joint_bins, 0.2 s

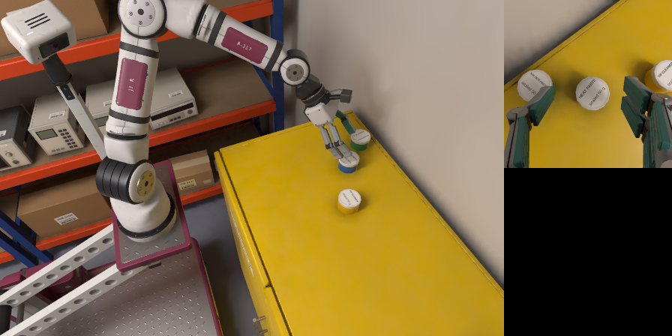R joints 130 -32 114 108 16 27 -155, 892 -95 1010, 45 -41 -80, -67 -74 1, 84. Torso joints 319. Camera 496 -637 1675, 15 63 -76, 94 -32 -8

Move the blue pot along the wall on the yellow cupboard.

129 131 129 132 123 125 130 178 127
